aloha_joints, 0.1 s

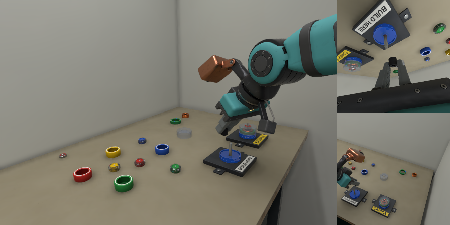R joints 37 -29 135 1 35 -1, 403 -258 99, 50 -37 -78, 60 80 0, 18. Base. Camera 288 268 300, 46 -84 -28, -88 -46 -4
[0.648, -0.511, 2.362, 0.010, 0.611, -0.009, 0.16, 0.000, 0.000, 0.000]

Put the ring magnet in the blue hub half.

[0.666, -0.546, 2.402, 0.011, 0.606, -0.011, 0.09, 0.000, 0.000, 0.000]
